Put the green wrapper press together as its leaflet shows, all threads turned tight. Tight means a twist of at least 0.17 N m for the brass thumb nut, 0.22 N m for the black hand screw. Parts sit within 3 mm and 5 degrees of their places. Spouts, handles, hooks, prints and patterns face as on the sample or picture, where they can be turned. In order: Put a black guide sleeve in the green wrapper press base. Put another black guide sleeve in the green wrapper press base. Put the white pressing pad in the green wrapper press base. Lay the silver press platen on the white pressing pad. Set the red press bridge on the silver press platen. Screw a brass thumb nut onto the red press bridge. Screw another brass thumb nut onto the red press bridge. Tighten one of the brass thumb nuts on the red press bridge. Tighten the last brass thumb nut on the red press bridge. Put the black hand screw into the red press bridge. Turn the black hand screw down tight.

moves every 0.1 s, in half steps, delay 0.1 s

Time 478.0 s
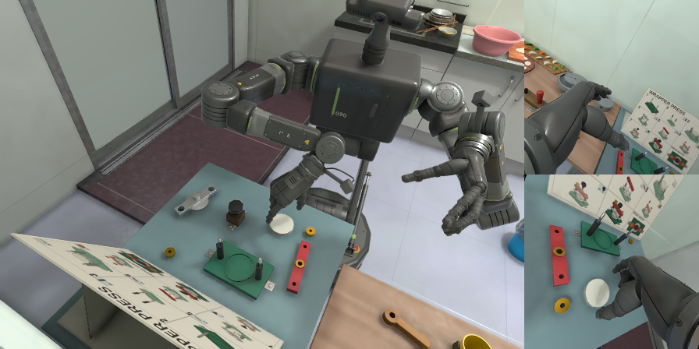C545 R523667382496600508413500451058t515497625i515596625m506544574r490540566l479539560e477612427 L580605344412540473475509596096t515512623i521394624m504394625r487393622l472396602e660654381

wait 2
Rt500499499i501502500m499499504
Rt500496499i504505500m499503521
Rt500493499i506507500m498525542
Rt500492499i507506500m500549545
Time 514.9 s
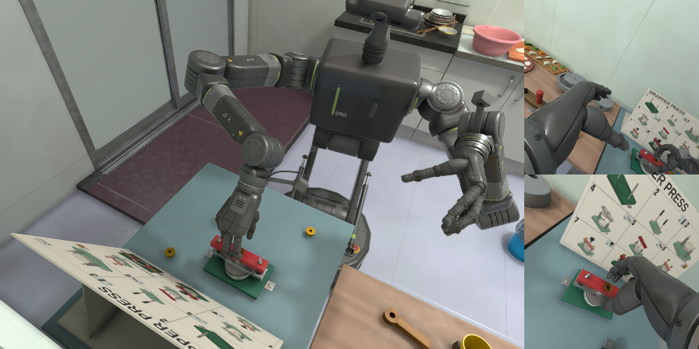C545 R498654351505600495444498417042t515518625i524575626m506575626r490541564l478540558e466598442 L580605344412540473475509596096t515512623i521394624m504394625r487393622l472396602e660654381

R564494560478530483500r500500502e489492518
R564500560479530481500l501499501
R566508560479530481500
R566510558479532481500
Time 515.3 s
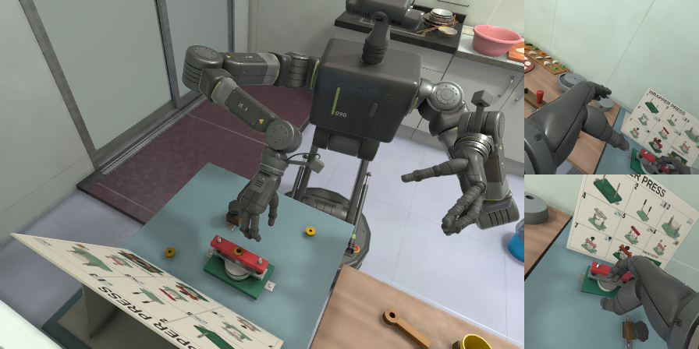C545 R509654361512597481431495428042t515518625i524575626m506575626r490541566l478539559e465597444 L580605344412540473475509596096t515512623i521394624m504394625r487393622l472396602e660654381

R568516558479532481500
R566518556479532481500e517516470
R566520556479530481500e525516463
R566524556479530481500
